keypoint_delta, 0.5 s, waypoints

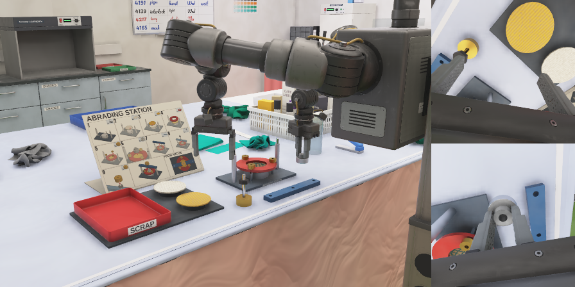R 311 497 1579, 0 100 1, 62 1 -78, 25. L -13 424 1361, 0 100 0, -93 0 37, 110. Base. Camera 596, 0 28 96, 100 2 0

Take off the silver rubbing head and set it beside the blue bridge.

R511566499508501489492500508 L499501500 B500500500
